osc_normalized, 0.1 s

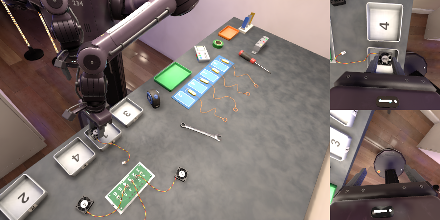R 303 52 97, 0 0 -100, 0 -100 0, 110. L 506 150 54, 17 -13 -98, -61 -79 0, 39. Camera 822 373 656, -59 2 -81, -7 99 8

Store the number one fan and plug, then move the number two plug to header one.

[0.000, 0.000, 0.000, 0.000, 0.000, 0.000, -1.00, 0.000, 0.003, -0.043, 0.000, 0.000, 0.000, 0.45]
